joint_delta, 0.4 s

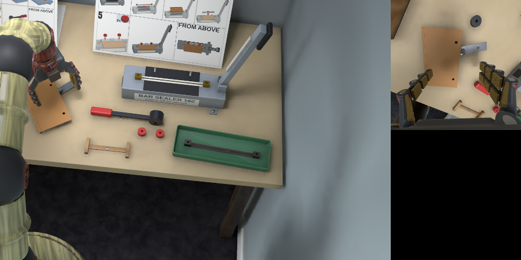R joints 16 31 40 69 -9 38 155, 647 -202 67, 0 -10 -99, 28 -96 10, 111. Torso joints 286. Camera -391 -116 1665, 44 -24 -86, -30 -95 11

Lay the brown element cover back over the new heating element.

R466511518500486474616500
